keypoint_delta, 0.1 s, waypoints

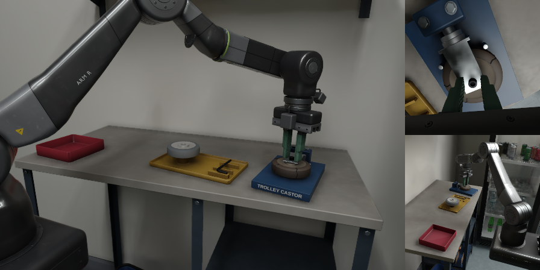R 238 251 703, 0 100 0, 63 0 -78, 24. Base. Camera 324, 0 27 96, 100 -2 0

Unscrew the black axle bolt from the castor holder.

R500500500509500488491500512 B500500500
